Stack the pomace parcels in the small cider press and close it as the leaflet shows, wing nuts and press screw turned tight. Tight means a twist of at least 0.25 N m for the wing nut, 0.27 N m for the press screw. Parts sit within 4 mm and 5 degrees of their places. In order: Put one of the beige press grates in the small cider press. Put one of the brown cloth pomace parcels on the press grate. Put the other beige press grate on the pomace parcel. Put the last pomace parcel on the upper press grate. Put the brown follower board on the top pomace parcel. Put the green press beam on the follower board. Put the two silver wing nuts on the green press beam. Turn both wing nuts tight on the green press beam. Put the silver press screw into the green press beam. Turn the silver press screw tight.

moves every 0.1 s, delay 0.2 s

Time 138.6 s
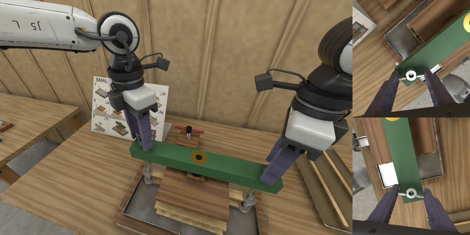C538 R556576297499600500569500573053e624523268 L476576319500600499559499420053e411500283 E500538

R500501499499551500500 L500501501500551500500
R500499499499533500500 L500499501500532500500
R500498499 L500497501
R500497499
hold
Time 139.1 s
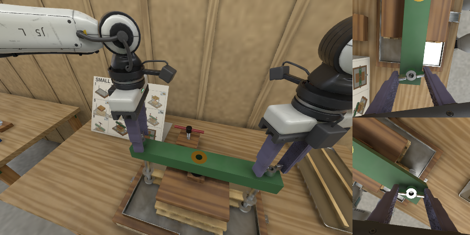C538 R556576297500600500599500514053e624521267 L476576319500600499496499400053e410504284 E500538

hold
R500497499500500500522 L500497500500500500522
hold
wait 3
L500500500
R503501493 L507501502e507497502
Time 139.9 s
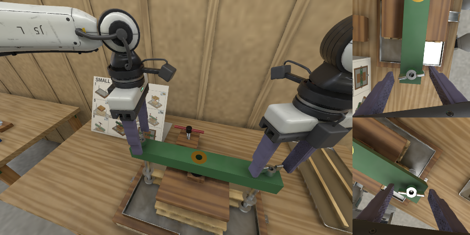C538 R556575297500600500599500513075e624521267 L476575319500600499496499400075e410504284 E500538

R507503480 L520503504e519497507
R513503480 L522502509
R519501493 L511502516
R513500510499499500500 L493501514500499499500
R498500523499497500500 L477501503500497499500
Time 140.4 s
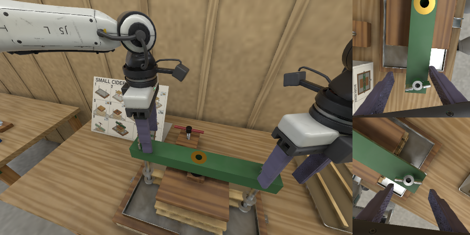C538 R560576291500600501599500513075e627522262 L483576322499600499496499400075e416503287 E500538

R493500529500496499500e488494518 L469500500501496500500
R499500532501495499500 L468500506500495500500
R510500527500495500500 L476500515500495500500
R520501517500495500500 L487501522500495500500
R525501503501495500500 L501501523500495501500
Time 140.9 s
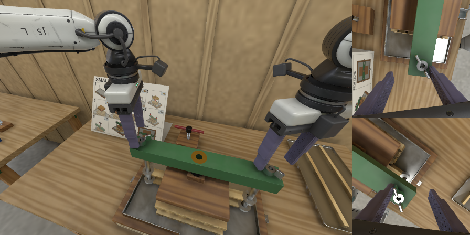C538 R563576304500600499598500521075e625522266 L470576327501600499504499400075e409505284 E500538

R524500490501495500500 L514500522500495501500
R517501480500495500500 L524500514501495500500e526497510
R508501473500495499500 L529500502501495500500
R496500472500495499500 L526500491501495500500
R485500478499495500500 L518500481501495500500
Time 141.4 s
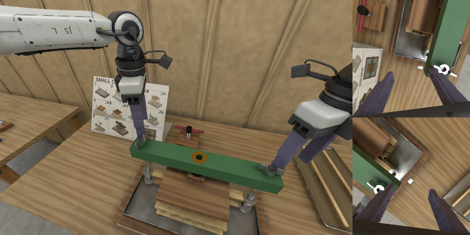C538 R572576300499600500596501529075e631526258 L475576335500600499512499401075e416506288 E500538

R477500491499495500500 L504500476500495499500
R473500504499494500500 L490500475500495499500
R476500517499494500500e484490526 L478500480500494500500
R483500527500495500500e484493524 L470500488499495500500
R494500531501495501500e489496515 L468500500499495500500
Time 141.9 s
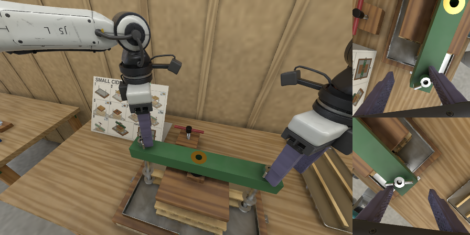C538 R561576297500600499592500539075e627523263 L477576325500600501523501403075e413503285 E500538

R506500529500495501500e495501507 L472501511499495500500
R517500520500495500500 L484501519499495500500
R524500507501495500500 L498501525499495500500
R525500494501496500500 L511500524500495501500
R522501482501496500500 L522500518501495501500
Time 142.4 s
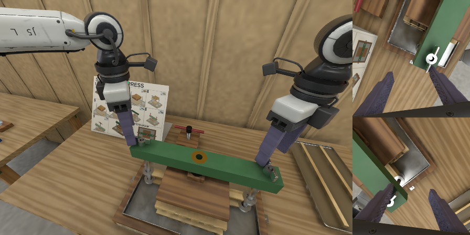C538 R565576308499600499588501548076e626524266 L466576331501600499532499405076e408505284 E500538

R512501475500495500500 L527500507501495500500e523495508
R501500472500494499500 L527500496501495499500
R488500478500494499500 L519499485501495500500
R478501488499495500500 L508500476501495500500
R473501500498494500500 L495500474500495499500
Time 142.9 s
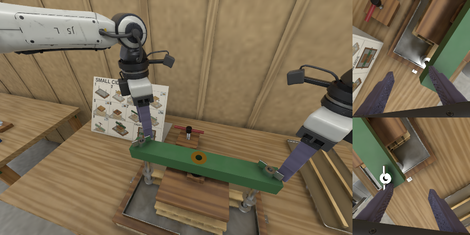C538 R569577297500600501583499556074e631526257 L478577332500600499540499409074e418504288 E500538

R473500513499495500500 L482500475499495499500
R479500524500495500500 L472500483499494500500
R488500530501495501500e486495518 L468500494499495500500
R501500528501495501500 L472501507500495500500
R514500521501495500500 L481501518500495500500
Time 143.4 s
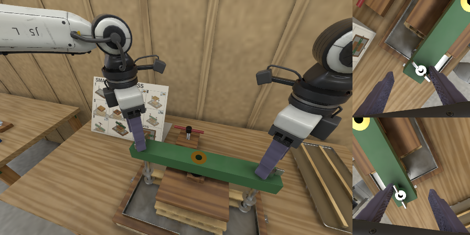C538 R558577305500600499577500564075e623523270 L469577322501600500549499413075e406502281 E500538

R522500510501496500500 L494501523499495501500
R526500498500496500500 L507500526500495501500
R524501486500495500500 L519500521500495500500
R517501477500495500500 L526500511500495500500e525497510
R505500474500495500500 L527500499501495500500
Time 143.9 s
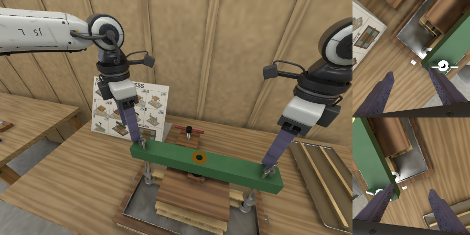C538 R567577309499600500572501570075e625525266 L466577332500600499557499418075e408504283 E500538

R492500476500494499500 L522500487501495500500
R480500485499494499500 L511500478501495499500
R472500496499494500500 L499500472500495499500
R471500508499495501500e483491524 L486500473500495499500
R474500519499495501500e481491525 L476500478500495500500
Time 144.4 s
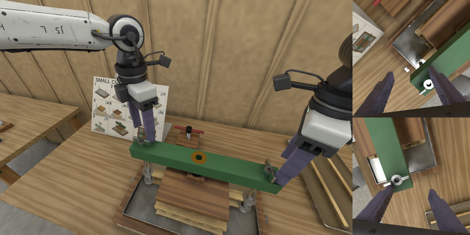C538 R562577299500600500564499577074e627525264 L475577326500600500565500424074e413501284 E500538

R483500526500495500500 L470500488499495500500
R497501528500495500500 L471501502498495500500
R511501523501495500500 L479501514499495500500
R521500514501496500500 L490501523500495501500
R526500502501496500500 L503500526500495501500
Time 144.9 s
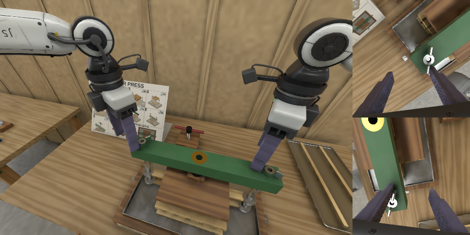C538 R556577310500600499556501583076e620523273 L464577322501600500571499430076e403501279 E500538

R527501490501495500500 L515500524500495500500
R520501481500495500500 L523500516500495500500e525497512
R509501475500495500500 L527500504501495500500
R495500476500494500500 L523500491501495500500
R482500482500494500500 L514500479501495500500
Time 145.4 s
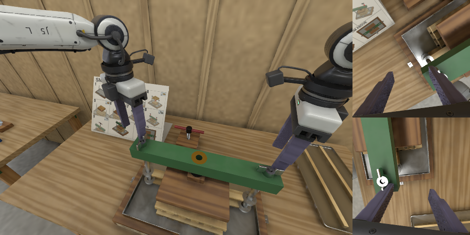C538 R567578305500600500548500587075e628526262 L470578332500600499578499437075e412502284 E500538

R480500483499496500500 L513500478500496499500
R488500480499498500500 L517500485
R497500484 L516500493
R500500492 L509500498500500500500
hold
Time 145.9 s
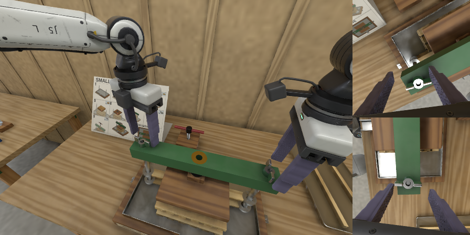C538 R561578295500600500543500590075e628526263 L478578324501600500581499442075e415500284 E500538

hold
hold
hold
R494500502500495500500e496494504 L496500494500493500500
R487500504500490500500e492494511 L493500488500486500500
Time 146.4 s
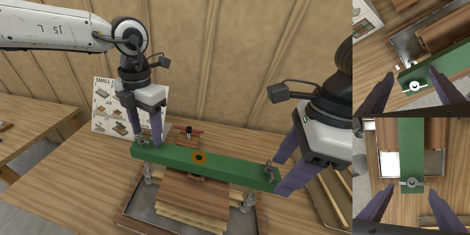C538 R561578295500600500543500590075e628526263 L479578324501600500581499442075e416500284 E500538

R486499504500489500500 L492499487500486500500
R489500504500491500460 L494500490500489500460
R494500503500495500460 L497500494500494500460
R498500501500498500460 L499500498499498500460
hold
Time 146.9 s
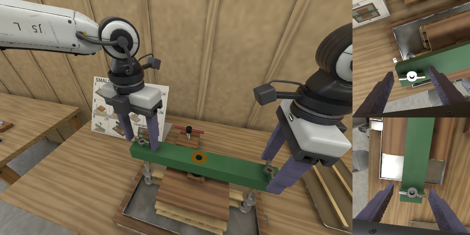C538 R556578296500600500529500596075e624524267 L476578319501600500591499459075e412497281 E500538

hold
R500500499500500500460 L501500500500500500460
R499500499500500500490 L499500501501500500490
R500500499500500500490 L499500501501500500490
R500500499500503500490 L499500501500502501490
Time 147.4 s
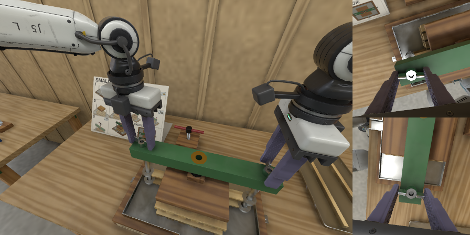C538 R556578297500600500528500596053e624524268 L476578319501600499592499460053e412497281 E500538

R500500499500514500500 L499500501500514501500
R500500499500525500500 L499500501501527500500
R500500499500531500500 L499500501501533500500e498505502
R500500499500532500500 L499500501501534500500
R500500499500532500500e501495497 L499500501501534500500
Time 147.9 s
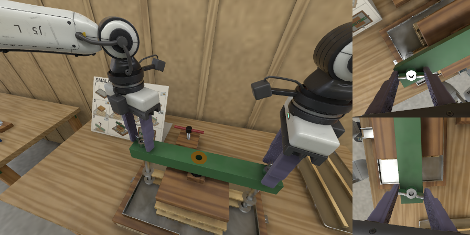C538 R556578297500600500556500583053e624523268 L476577319501600499574499432053e411499282 E500538

R500500499500531500500 L499500501501532500500
R500500499500520500500 L499500501501521500500
R500500499500508500500
hold
R500500499500503500500
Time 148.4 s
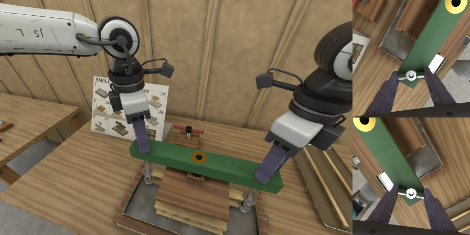C538 R556577297500600500583500556053e624522267 L476577319501600500540499408053e410502283 E500538

hold
hold
R500500499500502500525 L499500501500502500525
hold
hold
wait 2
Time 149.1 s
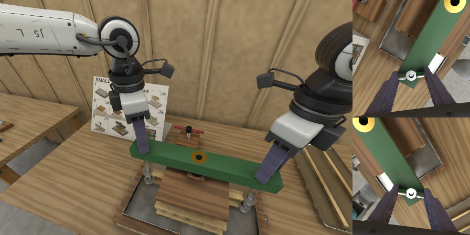C538 R556577297500600500584500555059e624522267 L476577319500600500539500408056e410502283 E500538

hold
R500498500 L501499499
R500492500 L500496499
R499485501500500500482 L500491500
R496478508500498501500 L500483500
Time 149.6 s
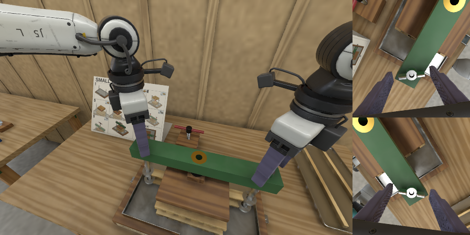C538 R556576297500600500584500554078e624521267 L476577319500600500538499408078e410502283 E500538

R491476517501496502500 L500479500
R483484530502493502500 L500482500
R477495541503491503500e479493522 L500487500
R475501547504490504500
R475501547504489505500
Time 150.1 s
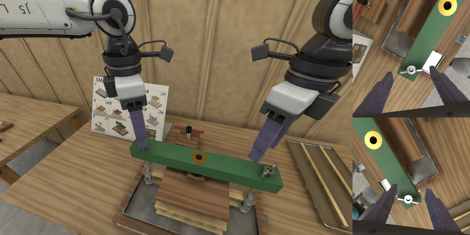C538 R549567309496600502579502562060e617517274 L476568319501600500538500408078e411499282 E500538

R475504546504489505500
R475508546505489505500 L500500500
R475514544505489505500
R476520542505489505500
R478526540505489504500e480513516
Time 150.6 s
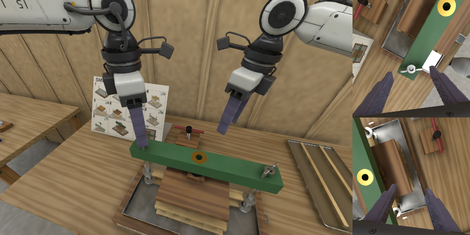C538 R535570333486599506564504577060e604520286 L476567319500600500538500408078e411499282 E500538

R480530538505489504500e481514514
R480533536505489505500
R481535535504490505500
R481535535504490504500
R481535534505490504500
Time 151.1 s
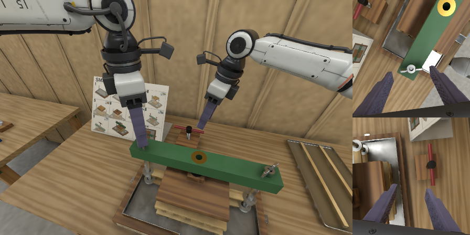C538 R524586353476597508547504588060e592530294 L476567319500600500538500408078e411499282 E500538

R481534533505490504500
R483531531504491504500
R487524524503493503500
R492516515503496502500
R497507507
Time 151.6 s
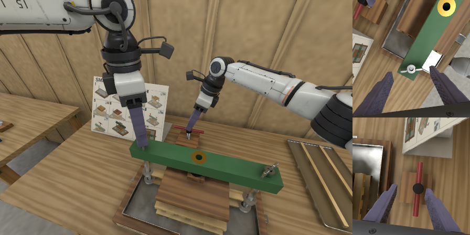C538 R514603369468594508530502595060e576540300 L476567319500600500538499408078e411499281 E500538

R500502503
R500500501501500500500
hold
R500501501
R501506502
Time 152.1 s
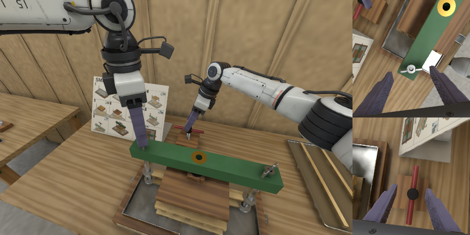C538 R513605371467594510529500596060e574542300 L476567319501600500538499408078e411499282 E500538

R501512503
R501518503
R501522503500499500500
R500520502e496507499
R500515501
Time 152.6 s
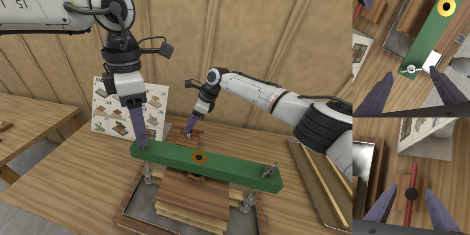C538 R514612372467594510529500596060e572546300 L476567319501600500538499408078e411499282 E500538

R500508501
hold
hold
R500499499500500500460
R500500500500500500460
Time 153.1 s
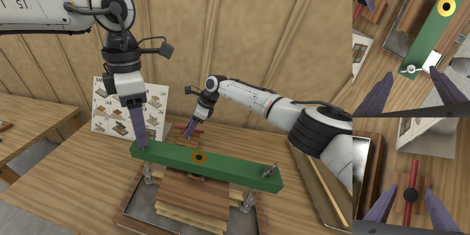C538 R514616373467594510528500596060e571547300 L476567319501600500538499408078e411499282 E500538

R500500500500500500460
hold
R500500500500500500460
R501500500500500500467
hold
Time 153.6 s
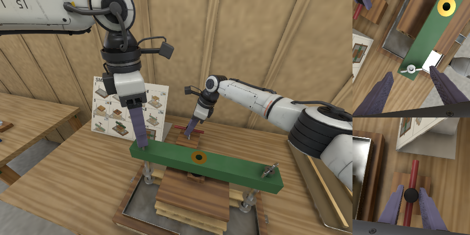C538 R514616373467594510528500596027e571547300 L476567319501600500538499408078e411499282 E500538

hold
hold
hold
R500492500 L493499499
R500484500 L484497498
R499474501 L470495495e477499486
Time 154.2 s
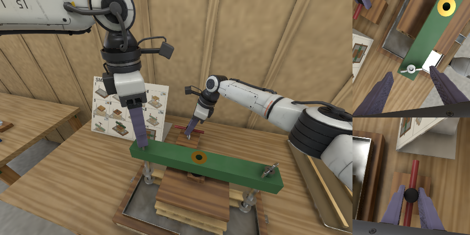C538 R514616372467594509528500596027e571547300 L475567319500600500538499408078e410499281 E500538

R499469500 L459493494
R500467497500499500500 L454493493
R500467493500497500500 L455493493
R500463484500493501500 L466494495
R499459475500488501500e519480496 L479496497
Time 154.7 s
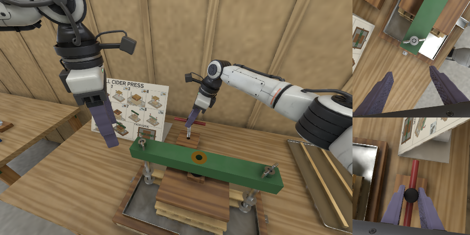C538 R514600371467594509526500596027e574540300 L454564316501600500538499408078e394501271 E500538

R501456471500485500500e517476495 L490498498
R500455469500485500500
R500456468499485500500
R500455468499484500500
R500456467499484500500
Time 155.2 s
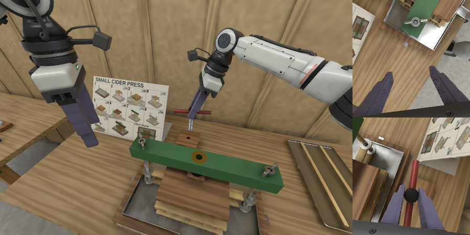C538 R514579358466594502504499600027e582530298 L448563315501600500538499408078e390503268 E500538

R499458465500484500500
R500464460500483500500e511484493
R501471455499483500500e513487492
R501479450499483500500e516494492
R500487448499483500500e515497493
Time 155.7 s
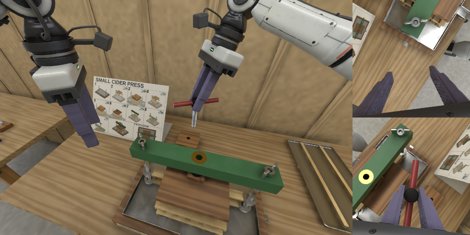C538 R514557336467594491471499596027e588520294 L449563315501600499538499408078e390502268 E500538

R500493448499483500500e517500492
R501498450499484500500e514503494
R501500462499488500500e510503496
R500500476499493500500
R499499489
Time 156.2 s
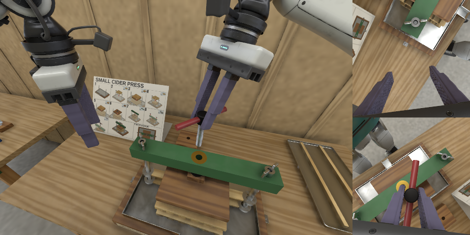C538 R515554310471594482446499584027e596520291 L449563315501600499538499408078e390502268 E500538

R499499496499499501500
R500499499
hold
R500500500
R500504500
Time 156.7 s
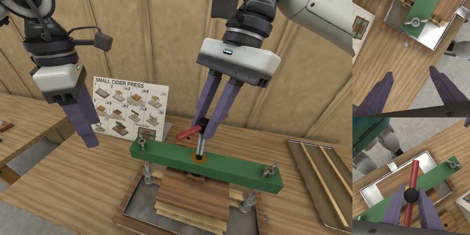C538 R515554307471594481443500582027e596521291 L449563315501600499538499408078e390503268 E500538

R500508500
R500508500
R500507500
R500506500
R500505500
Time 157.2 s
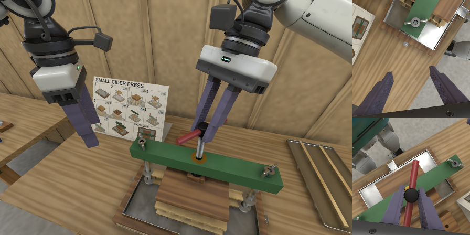C538 R515558307471594480443500582027e597523291 L449563315501600499538499408078e390502268 E500538

hold
hold
hold
R500505500
R500511500
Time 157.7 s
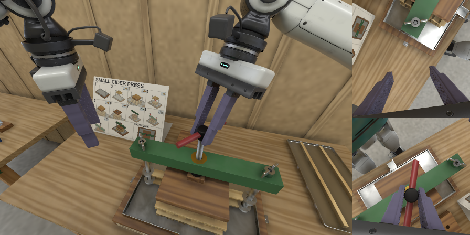C538 R515559307471594481443500582027e598524291 L449563315501600500538499408078e390502268 E500538

R500514500
R500512500
R500510500
R500507500500503500500
R500503501500523500500e514496491
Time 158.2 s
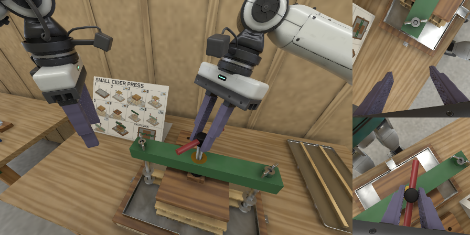C538 R515566307471594481443500582027e599527291 L449563315501600500538499408078e390502268 E500538

R500500502500540500500
R500498501500531500500
R500496500
hold
hold
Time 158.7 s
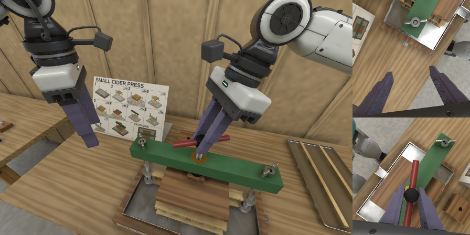C538 R514567307466594494482500598027e605525287 L449563315501600499538499408078e390502268 E500538

R500496499500500500540
R500496499500500500540
R500496499500500500540
R501500500499500500540
R501502501499500500540
R501502500500500500540
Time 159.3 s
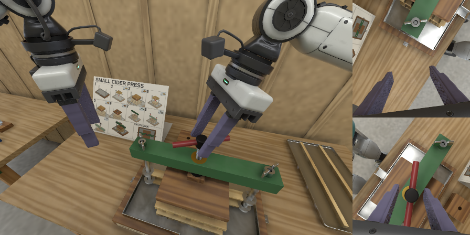C538 R514565307466594494482499598067e605525287 L449563315501600500538499408078e390502268 E500538

R500501499500500499540
R500500500500500500540
R500500501500500500525
R500500500
R503500498
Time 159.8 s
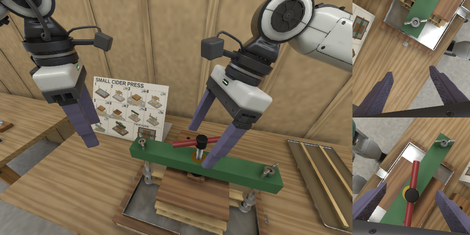C538 R515566308466594494482500598119e605525287 L449563315501600500538499408078e390502268 E500538

R517498491
R531497481e528501478
R534498466500499500500e532501472
R526499455500498500500e529502472
R505500452499498500500e514499485
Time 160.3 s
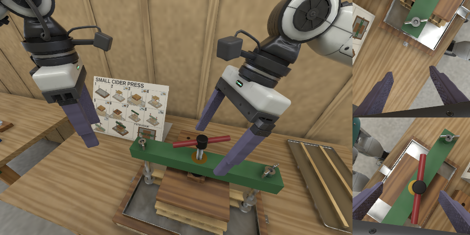C538 R523565302466594494482500598120e615526279 L449563315501600499538499408078e390502268 E500538

R484501454499497499500e496491502
R465500474
R455500496499497500500
R461500521
R477501539499497501500
